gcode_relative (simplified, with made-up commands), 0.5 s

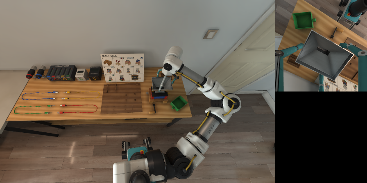R 575 -278 267, -1 0 -100, 11 99 0, 133, tips 0 -71 201, 65 38 200, -63 38 200. Base. Camera 152 -17 978, 47 -6 -88, -13 -99 0

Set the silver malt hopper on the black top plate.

G91 G1 X0.4 Y-3.2 Z-7.5 A0.0 B0.0 C0.0 S118.2
M100 (thumb) 0.0 -1.1 -0.3
M100 (index) -0.6 0.7 -0.8
M100 (middle) 0.4 1.2 -0.7
